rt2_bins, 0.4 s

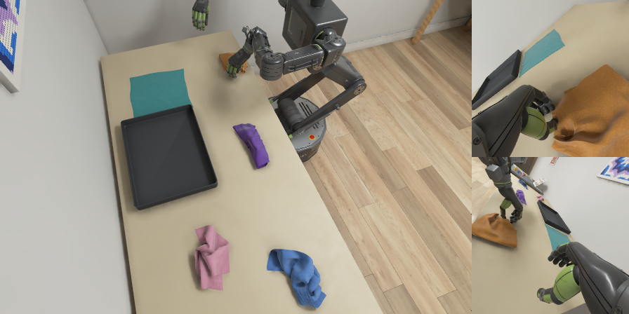R 483 -311 890, 12 23 -96, 49 83 26, 61, tips 15 9 125, 21 85 125, 4 85 125, -13 85 122, -27 87 109. L 406 -16 794, 2 -1 -100, -99 -11 -2, 17, tips 16 -34 123, 21 -66 125, 4 -68 125, -13 -65 122, -28 -67 109. Base. Camera 789 1081 1835, -17 -49 -85, -94 33 0

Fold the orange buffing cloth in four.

0 128 128 128 128 128 128 93 128 128 128 128 128 128 128 128 128 128 128 128 128 128 128 128 128 128 128 128 128 164 128 134 129 129 127 128 128 128 128 128 127 128 128 127 128 128 128 128
